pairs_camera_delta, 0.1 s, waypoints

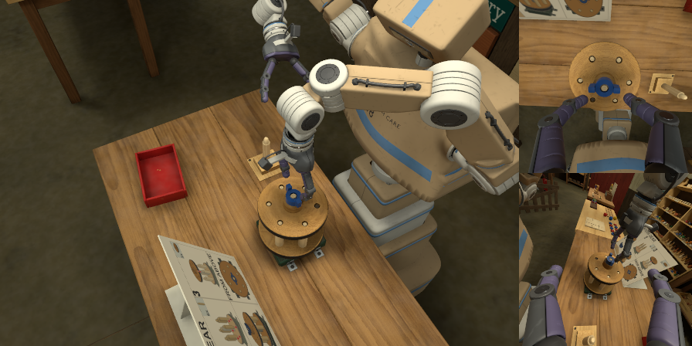R 76 -181 1005, 22 95 -21, -89 11 -44, 126, tips 0 -74 146, 0 74 147. L 80 24 965, 3 59 81, -52 -68 51, 53, tips 0 36 146, 0 -35 147. Base. Camera 1044, -2 -58 -81

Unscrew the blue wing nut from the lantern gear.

R: position x=+0 y=+0 z=+0 rotation rx=+0.0 ry=-0.1 rz=+0.1 | L: position x=+0 y=+5 z=+4 rotation rx=+1.1 ry=+21.1 rz=+29.5 grip=+1 thumb thumb_x=+0 thumb_y=-1 thumb_z=-1 index index_x=+0 index_y=-1 index_z=-1 | base forward=+0 left=+0 turn_left=+0.0
